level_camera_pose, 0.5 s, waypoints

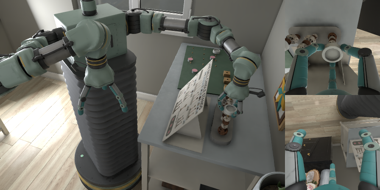R -135 487 543, 0 100 0, 82 0 58, 142, tips 0 -82 147, 71 41 147, -71 41 147. L 386 664 683, 0 100 0, 15 0 -99, 48, tips 0 32 146, 28 -16 146, -27 -16 146. Base. Camera 857, 0 65 76, 100 0 0
R466622386500600500582500558142t500500500i500500500m500500500 L596666421500600500515500401048t500500500i500500500m500500500 B500500500

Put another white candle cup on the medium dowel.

L597668421500600500515500401033t500490497i487507496m514508495
